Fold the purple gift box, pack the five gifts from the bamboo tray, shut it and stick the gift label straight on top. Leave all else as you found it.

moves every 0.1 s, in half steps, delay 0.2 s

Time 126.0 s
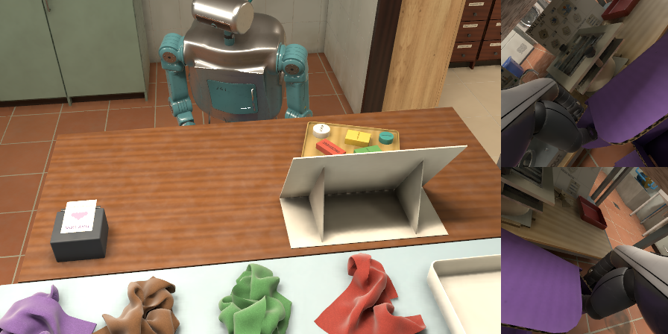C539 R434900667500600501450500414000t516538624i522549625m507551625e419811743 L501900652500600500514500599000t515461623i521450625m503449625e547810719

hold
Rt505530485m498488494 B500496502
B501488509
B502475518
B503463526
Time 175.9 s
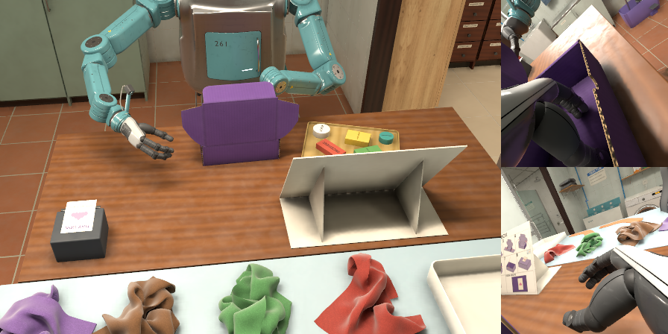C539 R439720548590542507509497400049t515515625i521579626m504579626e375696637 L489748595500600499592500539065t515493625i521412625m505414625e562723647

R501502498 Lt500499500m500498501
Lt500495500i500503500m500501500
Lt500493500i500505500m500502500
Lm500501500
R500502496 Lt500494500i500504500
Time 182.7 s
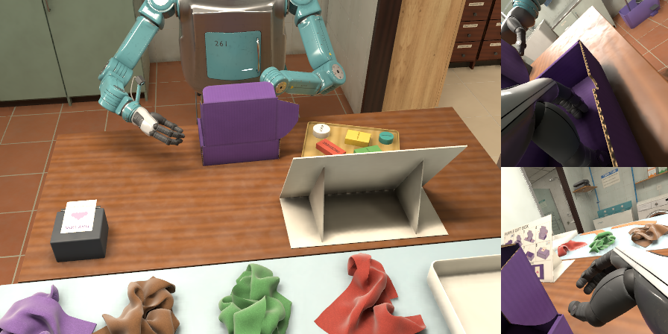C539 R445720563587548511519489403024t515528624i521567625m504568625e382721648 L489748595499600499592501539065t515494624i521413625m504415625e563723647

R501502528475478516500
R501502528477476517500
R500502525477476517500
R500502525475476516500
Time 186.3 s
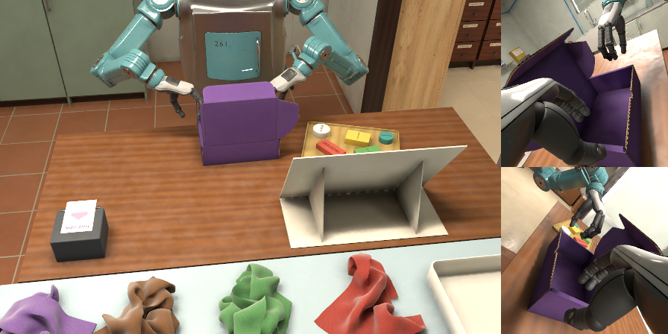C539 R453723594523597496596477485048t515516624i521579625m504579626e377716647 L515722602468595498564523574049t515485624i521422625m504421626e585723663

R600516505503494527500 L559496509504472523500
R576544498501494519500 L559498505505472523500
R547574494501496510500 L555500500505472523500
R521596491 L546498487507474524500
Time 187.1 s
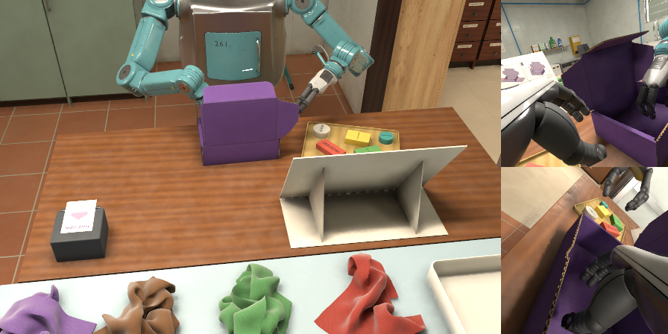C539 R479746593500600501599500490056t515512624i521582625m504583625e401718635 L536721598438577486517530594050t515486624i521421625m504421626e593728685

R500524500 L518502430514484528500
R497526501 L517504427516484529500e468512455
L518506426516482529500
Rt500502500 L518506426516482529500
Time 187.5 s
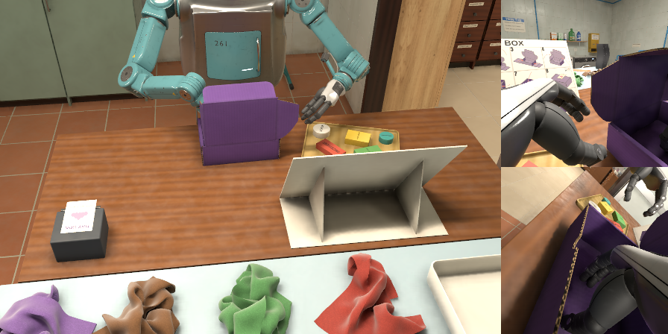C539 R479748593500600500599500490056t515510624i521581625m504581625e402719636 L540720584424564486500521598050t515486624i521421625m504421626e587729677

Rm500502501 L517504427514482528500
Rm500503501 L517504427514482528500
Rt500503501 L515504431513482526500
Ri500502501 L509504455509488516500
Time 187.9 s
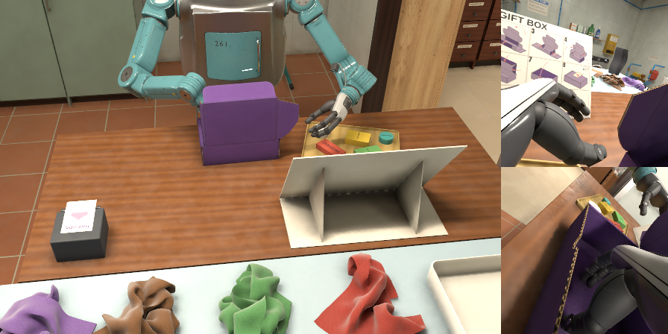C539 R479748593500600500599500490056t515510624i521582625m504581625e402719635 L543720571415550483487510599050t515486624i521421625m504421626e583730670

hold
Rm500503501
R497526501t500503500 L501500498
Rm499503501
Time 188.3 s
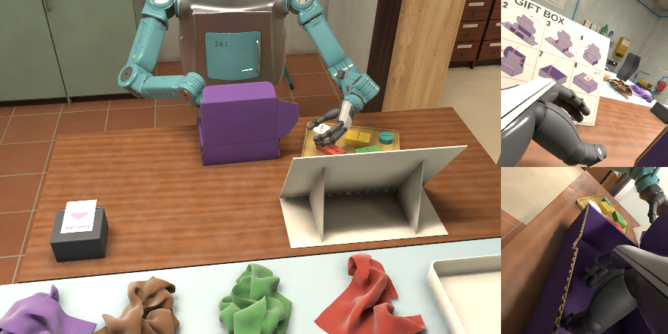C539 R479748593500600500599500490056t515511625i521582626m504582625e402719635 L544720563412542480479503598050t515486624i521421625m504421626e579729664

hold
Rt500504500
Ri500502500 L501502494
hold
Rm500504500
Ri500503499
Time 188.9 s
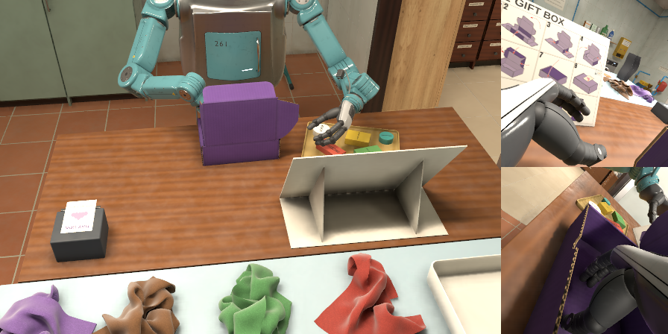C539 R479748593501600500599499490056t515510624i521582626m504582625e402719635 L544720563412543480479503598050t515486624i521421625m504421626e579728663

hold
Rt500504500
Rm500502501 L479502500
Rt500505500 L445502504
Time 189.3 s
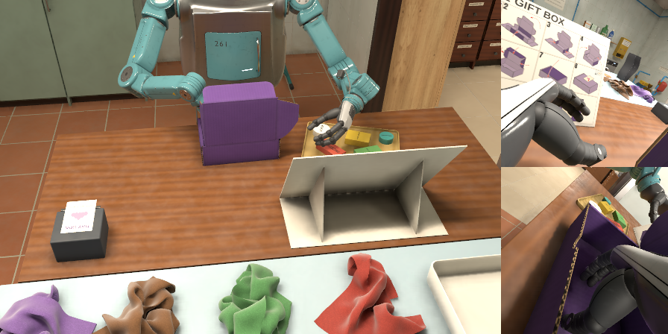C539 R479748593500600500599500490058t515511624i521583625m504583625e402719635 L544720563412543480479503598050t515486624i521421625m504421626e579728663

Ri500501501 L428504515
Ri500500501 L437504532
L452502546
L458502555
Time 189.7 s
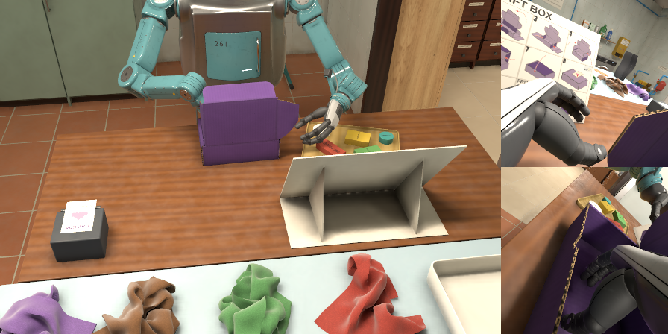C539 R479748593500600500599500490058t515511624i521584625m504583625e402719635 L532720567412543480479503598049t515485624i521421625m504421626e576732666

Rt499506500m500502501 L452500546t502500500i500501500m500501500
L441500529
Ri500499500 L439500512t502500501
L450502500t502496500i500503500m500502500
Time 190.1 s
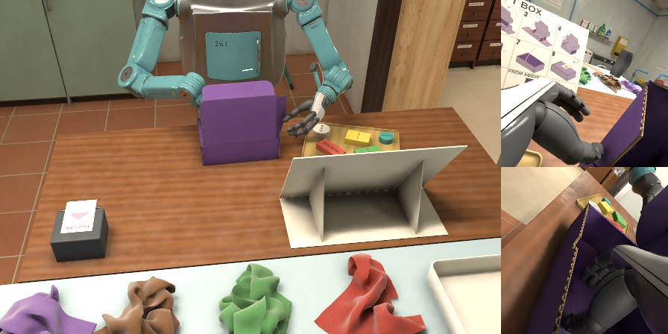C539 R479748593500600500599500490058t515510624i521583625m504583625e402719635 L524720576412543479479504598045t513481624i521421625m504421626e575736672

L464502494t503488498i500508499m500505499
Rt499507500 L477504492t503478495i500515497m500509498
L483504493t503479495i500515497m500509498
Rm500501501 L486504492500498500500t502480494i500514497m500509498
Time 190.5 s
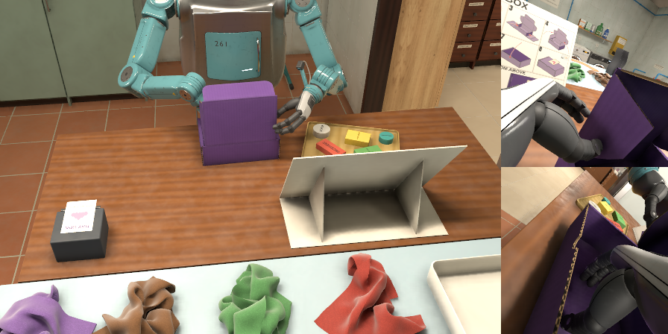C539 R479748593500600500599500489057t515510624i521583625m504583625e402719635 L514720576412543480479503598028t515471623i521430624m504427625e570738670

Ri500498500 L486502492t502487496
L487502495t502487496i499513497m500507499
Rt499508500 L487502495t502487496i499513496m500507499
L487502495t502489496i500511497
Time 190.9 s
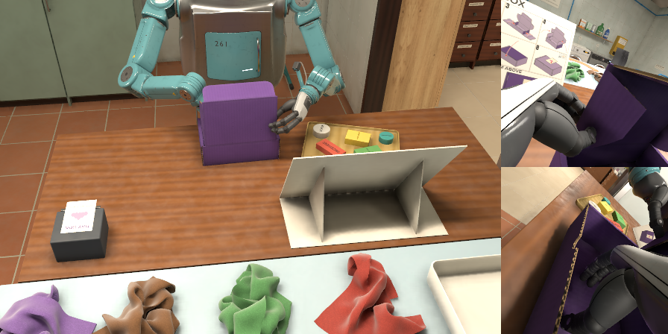C539 R479748593500600500599500489057t515510624i521583625m504582625e402719635 L512720576412543479478503598007t516459620i521438623m504436623e568739670

Rm500501502 L485502494t502489496i500510497m500504499
Rt499509500 L485502494t502490497m500504500
Rm500502502 L482502495t502486494i500513496m500506499
Rt499510500 L480502496
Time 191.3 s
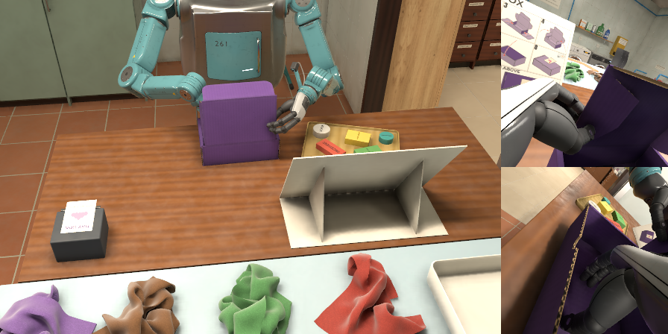C539 R479748593500600499599500489057t515509624i521582625m504582625e402719635 L511720575412543479478504597001t515456620i520441623m504439623e567739669

L479502497i499514495m500508497
Rm501504501 Lt502489496i499513496m501507498
Rt499510499 L488504500t501495498i500507498m500504499
L499504502t501500500i501500500m501500500
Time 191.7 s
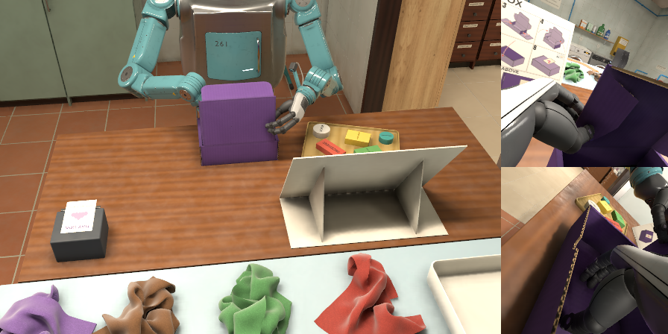C539 R479748593500600499599500489056t515510625i521581625m503581625e401719635 L510720574412543478477504597000t514455620i520441624m504439624e566739668

Rm501505501 L513504501t500501500m500499500
Rt499510500i500500501 L526502498t500501500i500499500m500499500
L543502492t500501499i500499499m500499499
Ri500499500 L560502483t500501499i500499499m500498499
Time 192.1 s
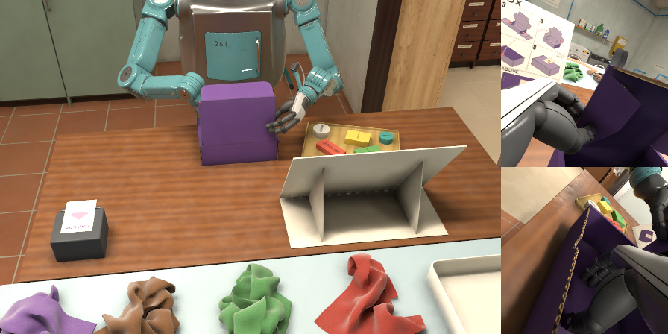C539 R479748593500600499599500489056t515512624i521583625m504583625e401719636 L512720574412543479479503598007t515459621i522438624m504437625e568738669

Rm501502501 L575502484t500513501i500491500m500491500
L591502500t500522503i500484501m500485501
L583502523502500492500t500514503i500492501m500494501
Rt499508499 L555500546504502480500t500513502i500492501m500493501
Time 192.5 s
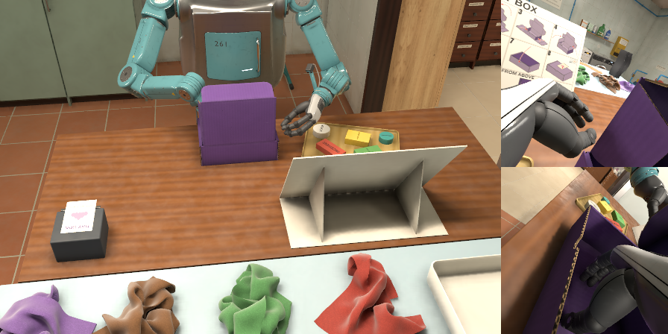C539 R479748593500600499599500489056t515512625i521582626m504583625e402719635 L528720573412543479479503598025t515469622i522430624m504428624e576735671

Rm501502501 L520498559507502470500t500513502i500490501m500491501
L499500564509502466500t501513501i500489501m500490501
Rm501501501 L490502563508504465500i499494500m500494500
L488502564509504464500
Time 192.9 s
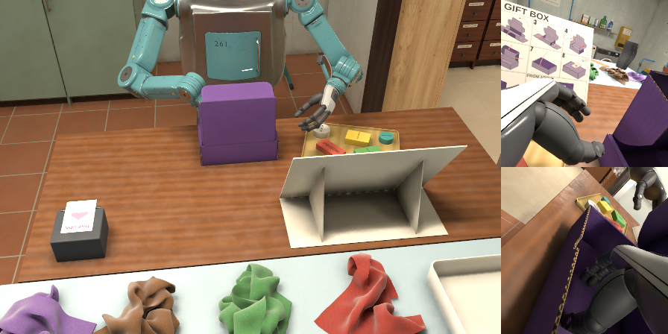C539 R479748593500600499599499489056t515511624i521582625m504583625e401719635 L535720585421559482480503598054t515486625i522418626m504418626e586731677

L488500564509502464500t500502500
L486500563508502465500
Rt499509500i501500500 L489502549508504473500
L496502523
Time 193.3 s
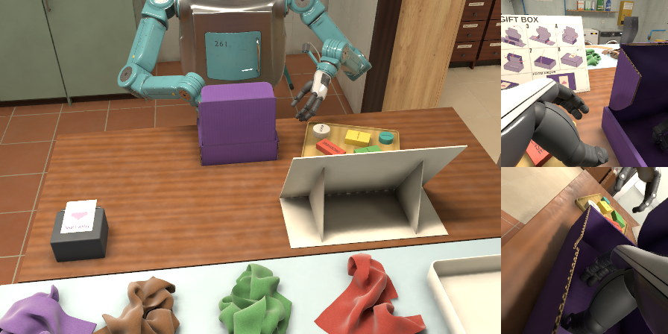C539 R479748593501600499599499489056t515511624i521582625m504583625e401719636 L532721599439578486482503598060t515491625i521416625m504416625e592727679

hold
hold
Rm500500501 L500502496500500500500
hold
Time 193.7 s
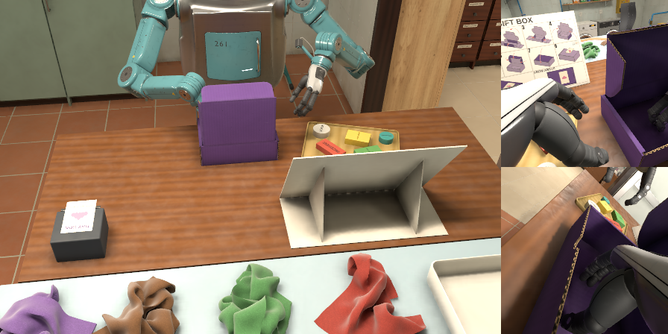C539 R479748593500600499599500489056t515511624i522582625m504583625e401719635 L532721602444582489483502599060t515491625i521416625m504416625e593725679

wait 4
Ri499500500 L499502497
hold
hold
hold
R492484510m501500501 L533504482503496486500t500503500i500496500m500496500
R489442517 L566506463509494471500
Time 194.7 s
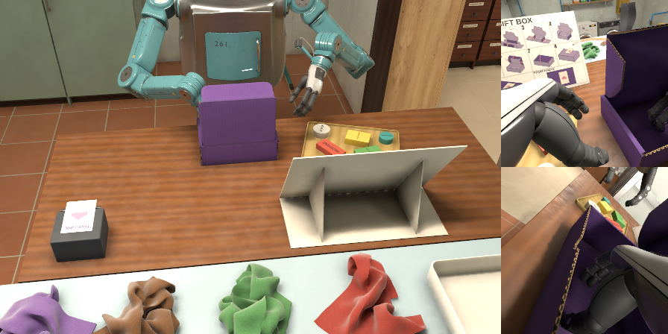C539 R479748593500600499599500489056t515511624i521582625m504583625e402719635 L532721602444582489483502599060t515491625i521416625m504416625e593725679

R485404515t500499500 L581504456510492465500
R478400515500500500500t501494500m500499499 L580504457510492465500
R456416510t501493500 L581508456510492462500
R435436506m499500499e452466501 L581510456510492462500
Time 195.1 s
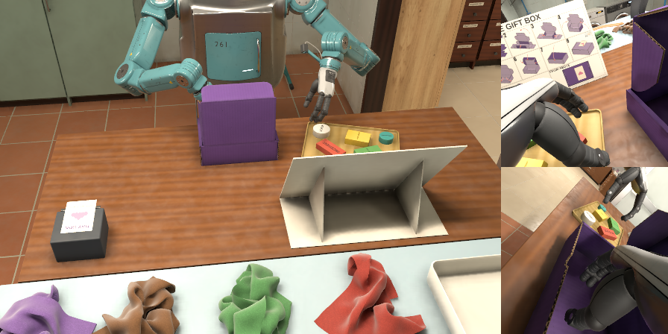C539 R476733596500600500599500489051t514516624i521582625m505583626e399714633 L548723594464593492479500598066t515493625i521412625m504412625e596717672

R414460503t500497500 L581508456509492464500
R402478501t500501500i500497500m500497500 L584510455508492465500
R400488500504506502500t500505500m500498500 L587518454507492470500
R405488498504514505500t500502500 L590528452505494478500
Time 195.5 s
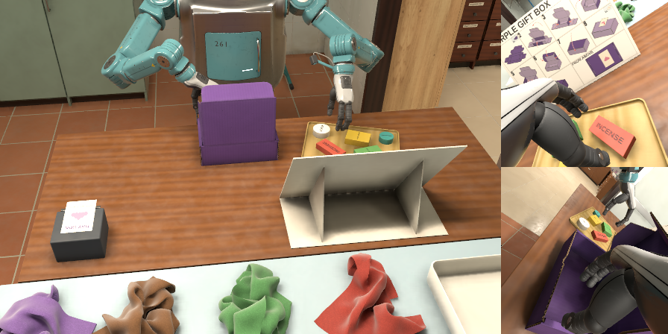C539 R459723597500600500599500489055t515512624i521582625m504582625e386709635 L566725585490599497473500596066t515494625i521412625m504412625e597711666

R427488501505524507500t500504500i500497500m500499500 L592536453
R449492502506530510500t500499500i501500500 L588540457500500496500
R463494500505534512500 L557526474
R468492501506534510500
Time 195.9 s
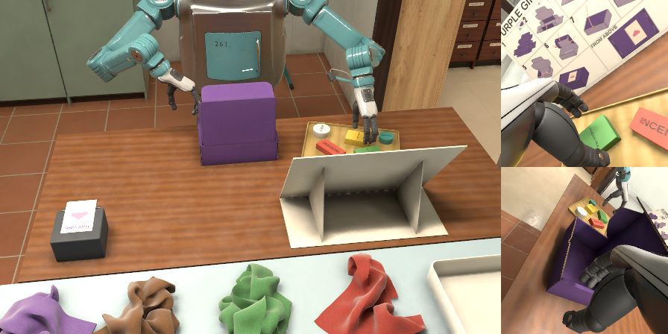C539 R443720597496600503596505474048t515516624i521578625m504580625e376706641 L585732575500600501471499596066t515494625i521412625m504412625e597709664

R468492501506534510500 L501502498
R468492501506534510500
R470494501506534510500
R468494501506534510500
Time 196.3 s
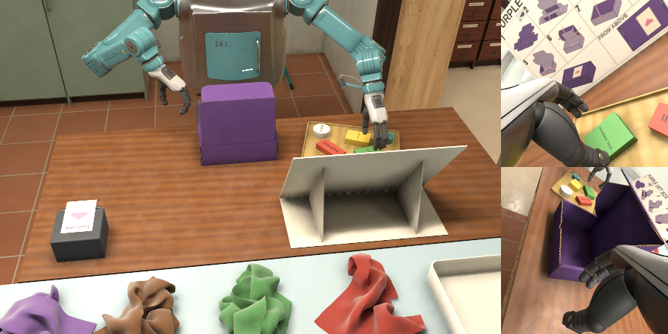C539 R436719598490599509587513452050t515514624i522579625m504579625e372703643 L588733574500600500471500596066t515494625i521412625m504412625e597709664

R468492501506534510500
R468492501506534510500
R468494501506534510500
R470494500504530509500
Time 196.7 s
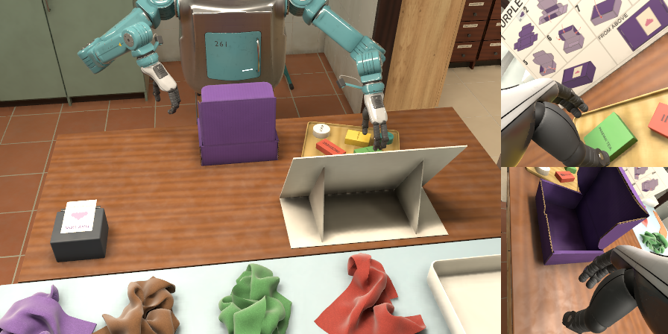C539 R429717598486598516571521433050t515514624i522579625m504579625e369700644 L588733574500600500471500596066t515494625i521412625m504412625e597709664

R482496499503520506500
R493498501
hold
hold
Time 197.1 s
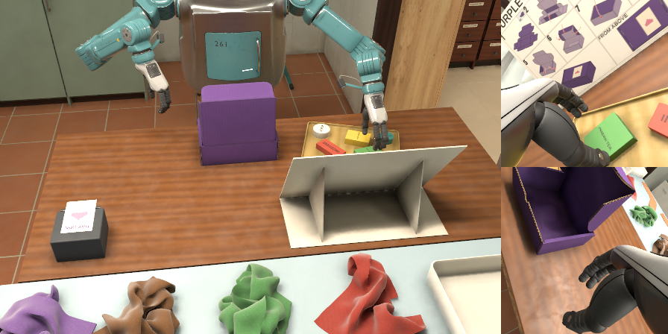C539 R425716598485597521558526423050t515514624i522579625m504579625e368699644 L588733574500600500471500596066t515494625i521412625m504412625e597709664

hold
hold
R501500503 L499500502
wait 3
L503532499
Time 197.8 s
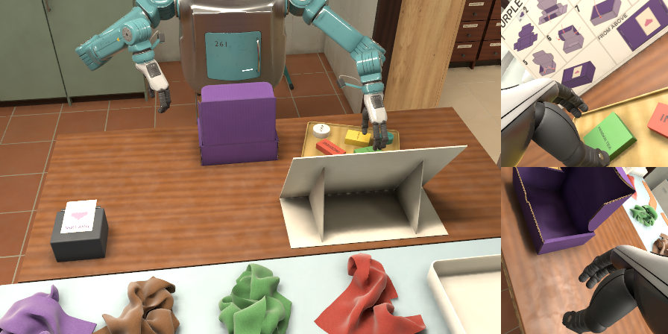C539 R425716599484597521559526423050t515514624i522579625m504579625e368699644 L588733574500600500471500596066t515494625i521412625m504412625e597709665

L504562497500498500500
L503568499
L500550500
L500528500
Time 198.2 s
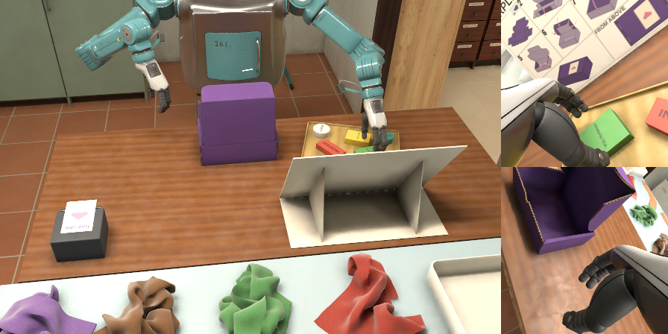C539 R425716599484597521559526423050t515514624i522579625m504579625e368699644 L588741574500600500470500596067t515494625i521412625m504412625e596712666

hold
hold
Lt500497500i500503500m500503500
Lt500492500i500508500m500508500
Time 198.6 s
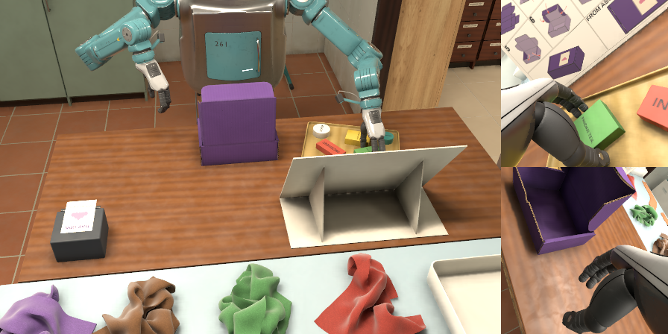C539 R425716599484597521559526423050t515514624i522579625m504579625e368699644 L588746574500600500470500595066t515494625i521412625m504412625e596713667

Lt500488500i500512500m500512500
Lt500496500i500502500m500501500
Lt500492499i500504499m500501499
Lt501486498i500507499m500503499
L500498500t501485498i500510499
